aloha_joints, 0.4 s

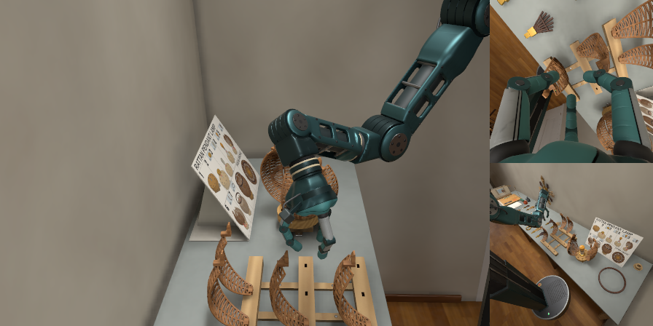R joints -49 39 78 44 -109 112, 350 416 276, -3 -1 -100, 70 -71 -2, 46, tips 0 -31 153, 27 15 152, -27 16 153. Torso joints 831. Base. Camera 168 1186 855, 34 -83 -44, -93 -35 -7
[-0.847, 0.673, 1.361, 0.762, -1.895, 1.950, 0.31, 0.000, -0.031, 0.153, 0.027, 0.015, 0.152, -0.027, 0.016, 0.153, 0.831, 0.000, 0.000, 0.000]

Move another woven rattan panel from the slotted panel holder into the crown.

[-0.854, 0.666, 1.381, 0.760, -1.899, 1.961, 0.31, 0.000, -0.031, 0.153, 0.027, 0.015, 0.152, -0.027, 0.016, 0.153, 0.831, 0.065, 0.000, 0.000]
